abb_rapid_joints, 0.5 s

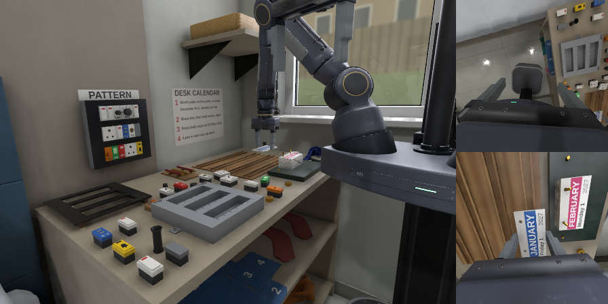R joints 35 27 -65 116 45 38 36, 79 -548 884, 0 0 -100, -31 95 0, 57. L joints -42 36 -5 73 -13 84 41, 444 -34 1147, 0 0 -100, 0 -100 0, 110. Torso joints 552. Base. Camera 777 249 1093, -53 -82 -21, -84 54 -3
T_ROB_R: MoveAbsJ [35.0,27.5,-65.0,116.0,44.8,38.2,36.4], vmax, fine, tool0;
T_ROB_R: g_MoveTo 57.1;
T_ROB_L: MoveAbsJ [-42.2,36.2,-5.1,72.9,-12.8,83.8,40.6], vmax, fine, tool0;
T_ROB_L: g_MoveTo 110.0;
Set_torso [551.5];
Set_base [0.0,0.0,0.0];

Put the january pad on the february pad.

T_ROB_R: MoveAbsJ [46.2,18.5,-63.2,129.4,47.6,30.2,17.1], vmax, fine, tool0;
T_ROB_R: g_MoveTo 52.1;
T_ROB_L: MoveAbsJ [-42.2,36.3,-5.1,72.8,-12.8,83.8,40.6], vmax, fine, tool0;
Set_base [0.0,-0.1,0.0];
